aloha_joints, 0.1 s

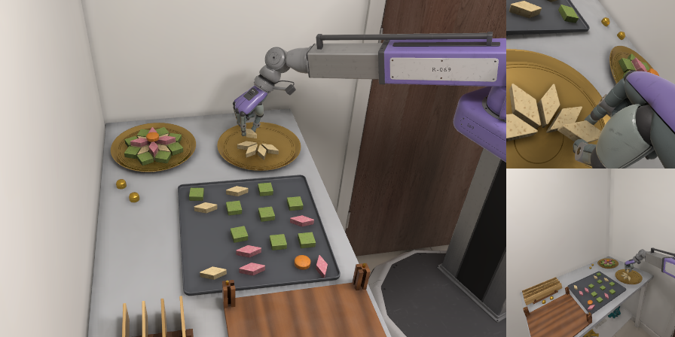R joints 52 79 180 35 -61 -68, 557 -491 869, 0 0 -100, 100 6 0, 3, tips 15 31 122, 15 65 123, 7 32 71, -8 28 65, -17 31 57. Torso joints 696. Camera 1209 662 1753, -40 -68 -61, -87 49 2
[0.911, 1.378, 0.180, 0.604, -1.061, -1.184, 0.03, 0.015, 0.031, 0.122, 0.015, 0.065, 0.123, 0.007, 0.032, 0.071, -0.008, 0.028, 0.065, -0.017, 0.031, 0.057, 0.696]

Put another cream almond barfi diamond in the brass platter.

[0.913, 1.368, 0.181, 0.612, -1.064, -1.208, 0.00, 0.016, 0.040, 0.119, 0.016, 0.056, 0.121, 0.007, 0.032, 0.071, -0.008, 0.028, 0.064, -0.016, 0.031, 0.057, 0.696]
